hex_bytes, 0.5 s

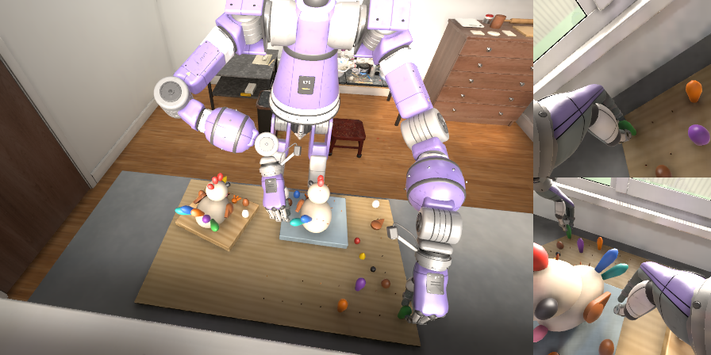R 63 667 487, 33 94 -6, -16 0 -99, 0, tips 15 36 125, 16 58 125, 6 44 74, -10 41 66. L 327 665 218, -1 100 0, 10 0 99, 7, tips 15 -31 124, 15 -61 126, 6 -44 69, -10 -40 61. Base. Camera 728, 0 72 70, 100 0 0

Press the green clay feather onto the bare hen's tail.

800800800800800800FFF8008008008008008008008008008008008009709E86DC5FCA4B812FFF8008008008008008008017FE7D68007F17C9800800800
